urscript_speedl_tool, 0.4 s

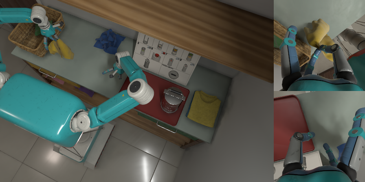R -124 1193 560, -20 98 3, -15 -6 99, 36, tips 0 -25 123, 96 0 108, 0 25 123, -96 0 108. L -522 1082 740, -1 100 -1, 91 0 -41, 0, tips 0 10 121, 75 0 122, 0 -3 122, -76 0 121. Base. Camera 1330, 0 94 34, 100 0 0

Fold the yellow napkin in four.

speedl(in_tool([0.032, 0.006, 0.004, -0.09, 0.21, 0.29]), a=5) # right
rq_move(182) # right
set_thumb([0.000, 0.000, 0.000]) # right
set_index([0.000, 0.000, 0.000]) # right
set_middle([0.000, 0.000, 0.000]) # right
set_ring([0.000, 0.000, 0.000]) # right
speedl(in_tool([-0.002, 0.030, -0.026, 0.00, 0.00, 0.00]), a=5) # left
rq_move(255) # left
set_thumb([0.000, 0.000, 0.000]) # left
set_index([0.000, 0.000, 0.000]) # left
set_middle([0.000, 0.000, 0.000]) # left
set_ring([0.000, 0.000, 0.000]) # left
set_base([0.000, 0.000, 0.000])
